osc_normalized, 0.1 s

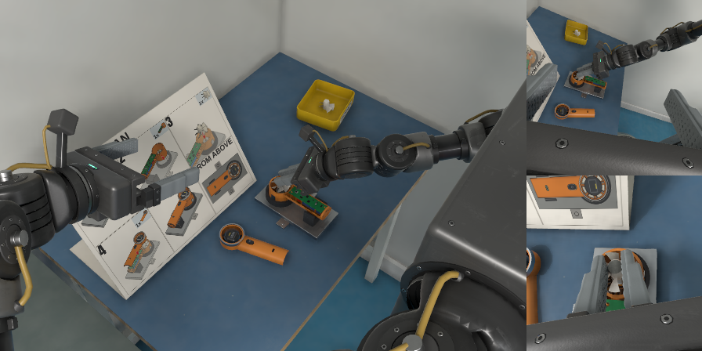R 523 -199 79, 72 15 -67, 21 -98 0, 16. L 494 155 480, -7 -92 -38, -99 0 17, 110. Camera 94 457 1030, 38 -51 -77, -80 -60 0

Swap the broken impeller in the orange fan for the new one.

[0.001, 0.000, -0.017, 0.000, 0.000, 0.000, 1.00, 0.000, 0.000, 0.000, 0.000, 0.000, 0.000, -1.00]
